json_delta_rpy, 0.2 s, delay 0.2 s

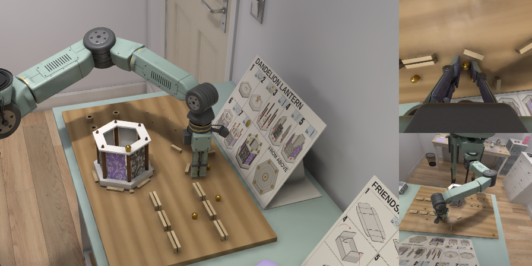R 685 -326 40, 0 0 -100, 46 89 0, 23. Base. Camera -122 -1272 1054, 53 62 -58, 78 -62 5

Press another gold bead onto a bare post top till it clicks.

{"arm": {"position": {"x": -0.4, "y": 0.2, "z": 7.4}, "grip": 0.10}}
